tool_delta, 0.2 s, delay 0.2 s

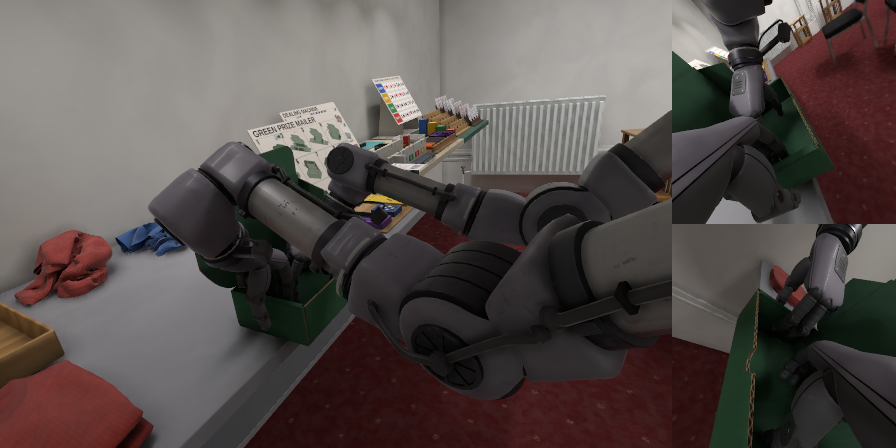R -79 352 615, -9 99 12, -87 -2 -50, 66, tips 14 6 124, 24 87 125, 5 88 125, -11 41 64, -27 38 58. L -131 324 494, -3 100 -4, -37 -5 -93, 31, tips 15 -24 124, 23 -70 125, 5 -71 125, -11 -40 61, -27 -38 55. Base. Camera 1150, -4 36 93, 99 11 0

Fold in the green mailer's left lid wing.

R505497511499501500499t501500500i500501500m500499500r500500499l500500500 L513516448501501498504t500502500i500498500m500499500r500500504l500500503 B500500500
